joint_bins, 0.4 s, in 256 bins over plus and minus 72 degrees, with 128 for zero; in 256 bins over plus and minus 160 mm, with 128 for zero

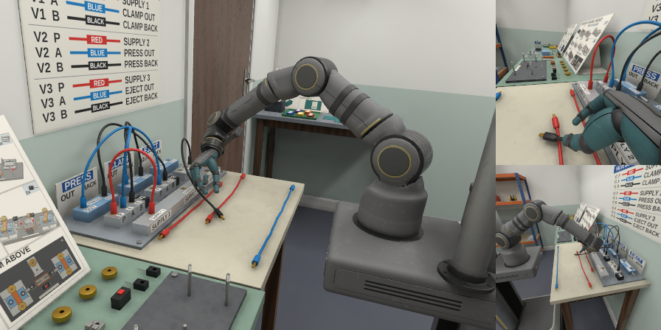R joints 21 50 3 77 47 83 -78, 482 7 55, -52 41 -75, 59 80 3, 9, tips 12 24 105, 13 55 105, 6 37 62. Torso joints 483. Base. Camera 173 791 402, 25 -92 -31, -96 -29 7

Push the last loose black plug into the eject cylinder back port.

126 129 126 128 130 128 127 30 128 128 128 128 128 128 128 128 128 128 128 128 128
